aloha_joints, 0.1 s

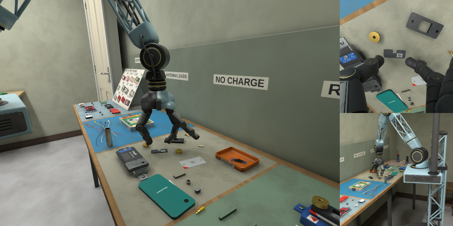R joints 15 32 -20 124 23 28 -16, 507 -283 52, 0 0 -100, 80 -60 0, 46, tips 0 -39 176, 30 121 160, 0 30 178, -30 124 158. Torso joints 476. Camera 137 -743 316, 65 71 -28, 73 -68 -4
[0.262, 0.560, -0.358, 2.160, 0.408, 0.488, -0.285, 0.31, 0.000, -0.039, 0.176, 0.030, 0.121, 0.160, 0.000, 0.030, 0.178, -0.030, 0.124, 0.158, 0.476]

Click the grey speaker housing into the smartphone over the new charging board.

[0.263, 0.562, -0.356, 2.160, 0.409, 0.485, -0.286, 0.27, 0.000, -0.035, 0.176, 0.030, 0.125, 0.157, 0.000, 0.027, 0.177, -0.030, 0.125, 0.156, 0.476]
